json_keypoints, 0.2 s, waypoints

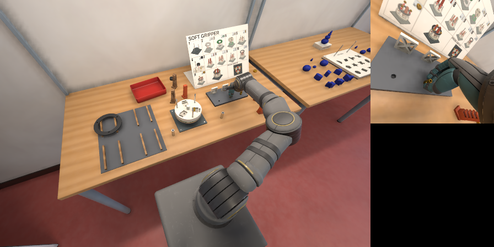R 533 -375 30, 0 0 -100, 87 -49 0, 13, tips 13 27 105, 18 52 106, 3 53 105. Base. Camera 8 130 663, 55 -22 -80, -38 -93 0
{"arm": {"points": [532.5, -374.2, 149.7, 518.5, -366.7, 29.6, 547.1, -382.6, 29.7], "thumb": [12.6, 26.7, 104.7], "index": [17.5, 51.5, 105.7], "middle": [3.0, 52.5, 105.3]}, "base": [0.0, 0.0, 0.000]}

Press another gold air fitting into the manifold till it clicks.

{"arm": {"points": [532.4, -374.3, 150.5, 524.6, -369.1, 30.5, 542.0, -379.0, 30.6], "thumb": [12.6, 30.0, 104.9], "index": [17.6, 47.1, 106.0], "middle": [3.0, 45.0, 105.4]}, "base": [0.0, 0.8, 0.000]}
